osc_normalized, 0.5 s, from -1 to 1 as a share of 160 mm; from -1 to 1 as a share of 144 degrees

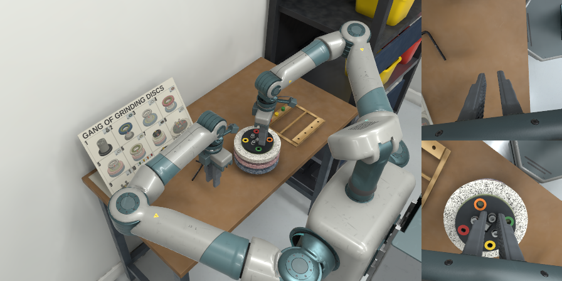R 479 -229 133, 0 0 -100, -36 93 0, 19. L 493 39 147, 0 0 -100, -100 7 0, 22. Base. Camera -75 694 1275, 45 -51 -73, -77 -64 -2

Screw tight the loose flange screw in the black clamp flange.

[0.002, 0.002, 0.002, 0.000, 0.000, 0.417, 0.70, 0.000, 0.000, 0.000, 0.000, 0.000, 0.000, 0.66, 0.000, 0.000, 0.000]
